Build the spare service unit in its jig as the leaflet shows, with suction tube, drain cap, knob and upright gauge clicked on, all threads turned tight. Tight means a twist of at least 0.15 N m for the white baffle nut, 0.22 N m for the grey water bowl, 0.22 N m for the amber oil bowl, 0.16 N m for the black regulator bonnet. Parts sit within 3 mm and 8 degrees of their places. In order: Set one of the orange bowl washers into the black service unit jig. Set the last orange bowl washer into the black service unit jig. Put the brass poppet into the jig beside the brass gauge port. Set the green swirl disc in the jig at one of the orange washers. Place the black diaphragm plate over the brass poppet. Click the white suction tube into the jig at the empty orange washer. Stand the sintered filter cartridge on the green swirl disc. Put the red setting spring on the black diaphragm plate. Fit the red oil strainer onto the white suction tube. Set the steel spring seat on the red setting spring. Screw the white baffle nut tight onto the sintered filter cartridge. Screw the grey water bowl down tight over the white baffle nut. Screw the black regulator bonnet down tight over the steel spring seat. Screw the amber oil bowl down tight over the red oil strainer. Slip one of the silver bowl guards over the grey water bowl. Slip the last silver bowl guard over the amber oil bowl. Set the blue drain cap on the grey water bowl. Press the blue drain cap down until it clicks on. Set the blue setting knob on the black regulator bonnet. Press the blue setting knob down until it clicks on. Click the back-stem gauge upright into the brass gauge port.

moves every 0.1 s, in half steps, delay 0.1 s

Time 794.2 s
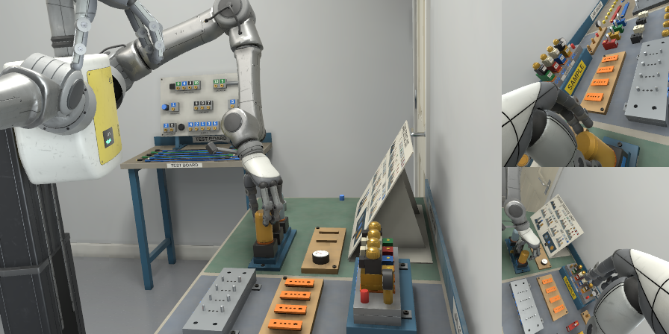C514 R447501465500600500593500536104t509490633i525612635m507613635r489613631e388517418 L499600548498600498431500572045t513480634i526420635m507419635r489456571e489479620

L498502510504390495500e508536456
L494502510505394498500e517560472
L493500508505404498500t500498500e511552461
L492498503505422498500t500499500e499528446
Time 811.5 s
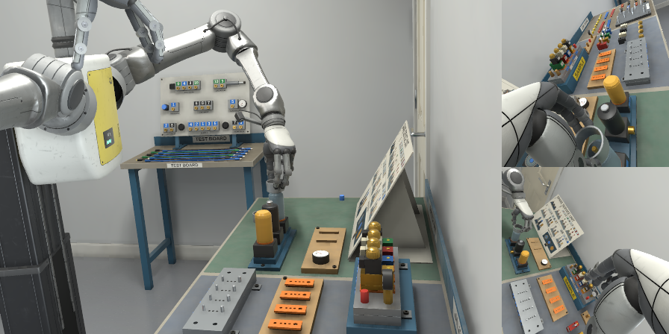C514 R447501466500600500593500536104t509490633i525612635m507613635r489613631e388517418 L509592588489599495464501593041t514479634i526422635m507422635r488453560e479492678

L497544503
L497546503
L497544501
L497542501
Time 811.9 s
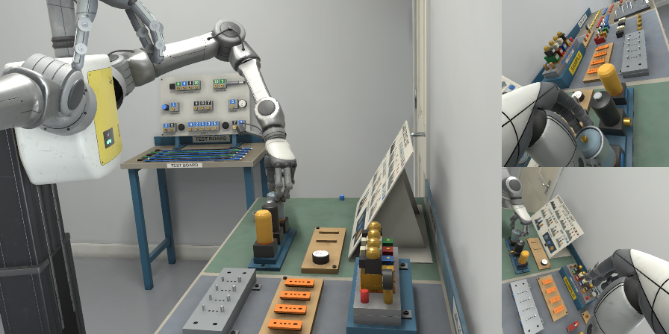C514 R447501466500600500593500536104t509490633i525612635m507613635r489613631e388517418 L509602588489599495464501593041t514479634i526422635m507422635r488453560e481500677

L497544501
L499542502
L499528502
L497514501
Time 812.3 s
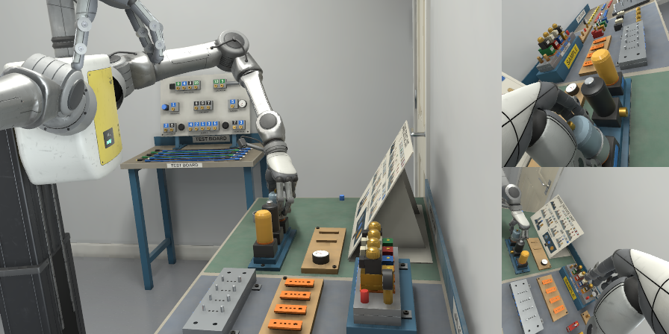C514 R447501466500600500593500536104t509490633i525612635m507613635r489613631e388517418 L509610588489599495464501593041t514479634i526422635m507422635r488453560e483507677

hold
hold
hold
L497498501500498500500t501494499i499502500m500503499
Lt500501500i500501500m500501500
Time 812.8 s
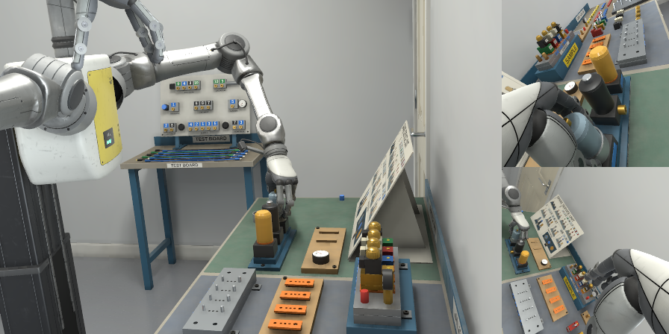C514 R447501466500600500593500536104t509490633i525612635m507613635r489613631e388517418 L509611588489599495464501593041t514479634i526422635m507422635r488453560e483507677

L498498499500498500500i500499500m500499500
L497498501498496499500
Lt500499500i500498500m500498500
L497498501500498500500t500501500i500498500m500498500
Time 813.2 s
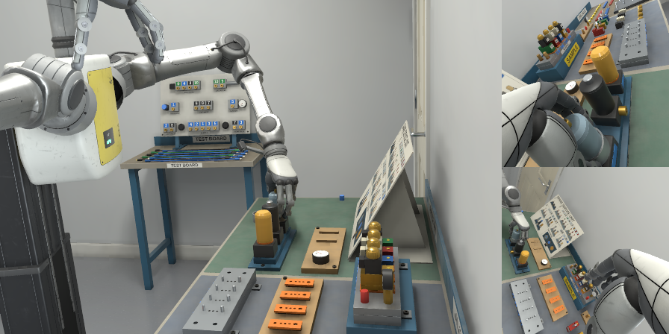C514 R447501466500600500593500536104t509490633i525612635m507613635r489613631e388517418 L509611587489599494461501592044t513481634i526421635m507421635r488453560e482507677

L497498501500498500500t499504500i500496500m500496500
L497494501500496500500
L497482501i500497500m500497500r500501501
L499468502t500499500i500498500m500497500r500502505
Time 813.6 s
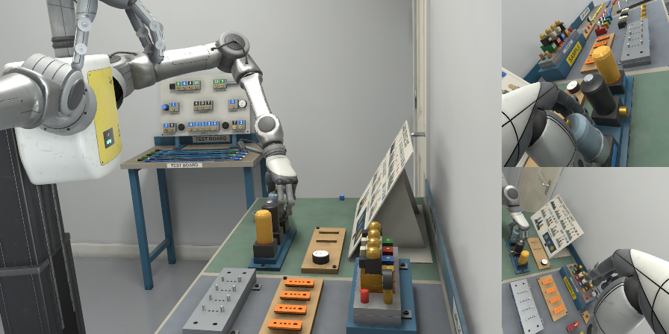C514 R447501466500600500593500536104t509490633i525612635m507613635r489613631e388517418 L509610587489599494459501591052t513485634i526417635m507417635r488453560e483505676

L499452502t500499500m500498500r501503507
L497444503i500499500r501502507
L497438503r500501506
L497436501r500500504
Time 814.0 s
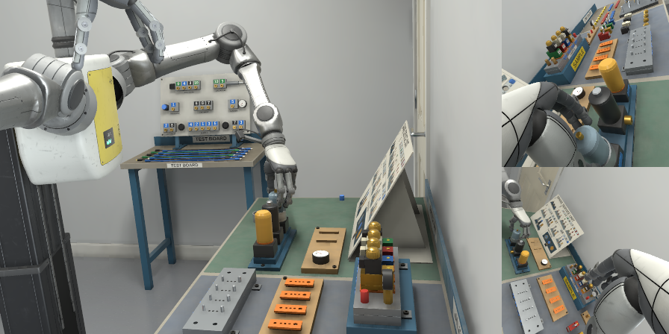C514 R447501466500600500593500536104t509490633i525612635m507613635r489613631e388517418 L509600587489599494459501591053t513484634i526416635m507415635r489456568e480496677

L500436500
L499436502
L497438503
L497438501
